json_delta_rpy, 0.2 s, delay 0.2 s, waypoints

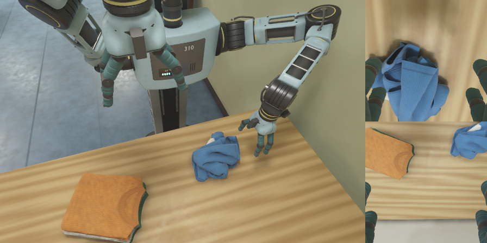R 430 -154 1317, 0 0 -100, 0 100 0, 112, tips 19 -66 131, 19 66 131, -19 66 131, -19 -66 131. L 412 193 952, 0 -5 -100, 100 3 0, 97, tips 19 58 134, 19 -56 134, -19 -56 134, -19 56 134. Base. Camera 706 -171 1567, -57 19 -80, 30 95 1

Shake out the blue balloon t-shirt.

{"right": {"position": {"x": -0.5, "y": 0.3, "z": -0.4}, "rotation": {"roll": 0.0, "pitch": -0.1, "yaw": 0.0}}, "left": {"position": {"x": 0.3, "y": -15.8, "z": -20.0}, "rotation": {"roll": -5.5, "pitch": 0.1, "yaw": -6.4}, "grip": 0.65, "thumb": {"thumb_x": 0.0, "thumb_y": -8.1, "thumb_z": -1.0}, "index": {"index_x": 0.0, "index_y": 10.8, "index_z": -1.4}, "middle": {"middle_x": 0.0, "middle_y": 10.8, "middle_z": -1.4}, "ring": {"ring_x": 0.0, "ring_y": -10.8, "ring_z": -1.4}}, "base": {"forward": 0.4, "left": 0.1, "turn_left": 0.0}}
